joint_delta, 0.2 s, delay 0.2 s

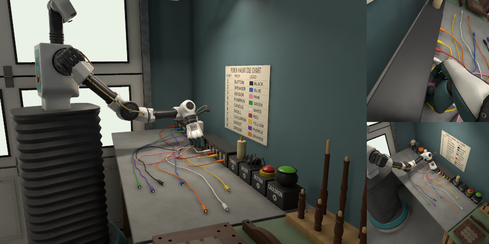R joints 42 8 49 -25 -88 117, 569 -404 13, 28 3 -96, -43 -89 -15, 0, tips 11 39 103, 18 57 107, 6 45 63, -10 42 56, -22 42 51. Torso joints 327. Base. Camera -270 -1491 419, 55 82 -19, 83 -56 -2

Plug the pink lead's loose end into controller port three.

R558492408491500578500t510519488i505477483m500500500r500499501l500500500 B500500500
